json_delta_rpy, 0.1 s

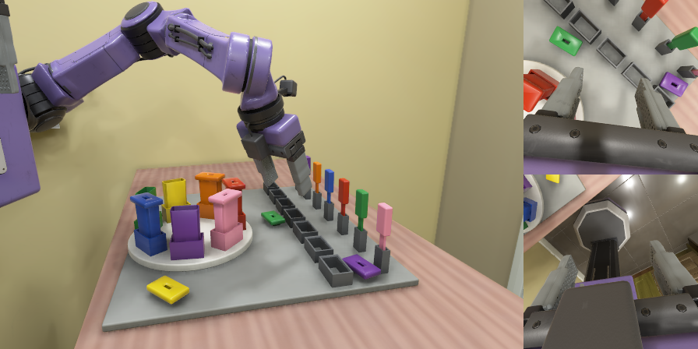R 334 -130 1177, 0 0 -100, 0 -100 0, 94. L 609 163 1008, 25 35 -90, 80 -59 -1, 66. Base. Camera 646 -385 1174, -14 95 -27, 99 14 -1

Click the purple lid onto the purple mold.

{"left": {"position": {"x": 19.2, "y": -11.2, "z": -7.0}, "rotation": {"roll": 0.9, "pitch": -0.9, "yaw": -3.2}}}
